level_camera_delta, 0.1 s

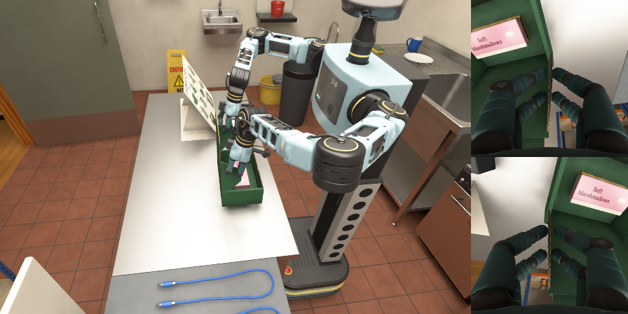R -22 645 893, -21 97 -9, 38 -1 -92, 5, tips 18 -9 130, 19 13 129, -19 10 131, -19 -11 129. L 9 644 657, -22 97 3, -14 0 -99, 5, tips 18 10 131, 19 -11 131, -19 -11 131, -19 10 131. Base. Camera 834, 2 66 75, 100 -2 0

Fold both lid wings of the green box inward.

R492486516499453500501t500499500i500499500m500501500r500501500 L505501478501545501514t500508499i500495500m500494500r500506500 B500500500
